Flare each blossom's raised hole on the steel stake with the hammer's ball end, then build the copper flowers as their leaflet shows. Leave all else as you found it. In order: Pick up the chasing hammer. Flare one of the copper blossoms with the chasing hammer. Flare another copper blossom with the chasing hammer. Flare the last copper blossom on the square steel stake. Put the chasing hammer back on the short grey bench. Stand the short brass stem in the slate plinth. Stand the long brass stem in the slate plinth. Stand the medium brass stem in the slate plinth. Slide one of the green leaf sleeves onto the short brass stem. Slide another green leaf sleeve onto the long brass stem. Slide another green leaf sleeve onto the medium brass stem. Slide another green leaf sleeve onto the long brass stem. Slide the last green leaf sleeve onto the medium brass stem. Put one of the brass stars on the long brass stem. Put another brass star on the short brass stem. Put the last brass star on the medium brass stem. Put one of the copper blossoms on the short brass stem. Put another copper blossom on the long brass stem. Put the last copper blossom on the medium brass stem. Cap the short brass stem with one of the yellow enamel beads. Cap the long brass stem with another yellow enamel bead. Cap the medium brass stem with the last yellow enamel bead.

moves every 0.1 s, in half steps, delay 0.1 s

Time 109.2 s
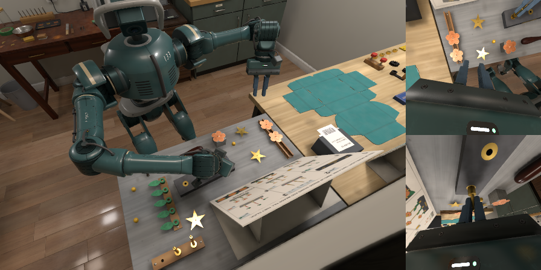C553 R518661343534578552417500555007e424610319 L553629395499594465400500503022e563607483

hold
hold
hold
R500504500
R500496500
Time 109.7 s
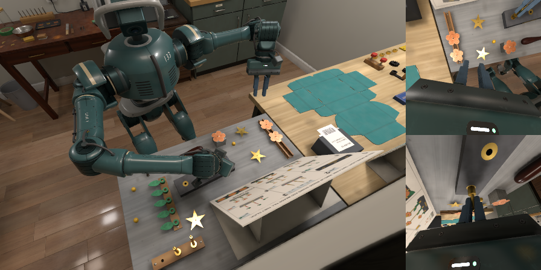C553 R518661343534578552417500555007e424610319 L553629395499594466400500503022e563607483

R500494500
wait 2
R500496500
R502498500498500500515
hold
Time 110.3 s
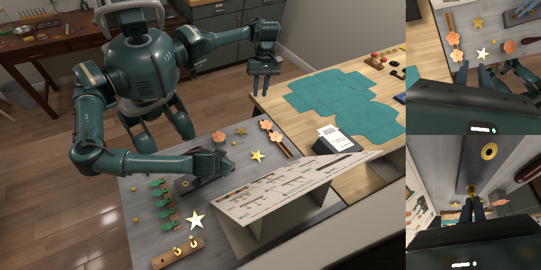C553 R518661344534579552416500555007e424610319 L553629395499594466400500503022e563606483

hold
R498504500
R498502500
R496496496
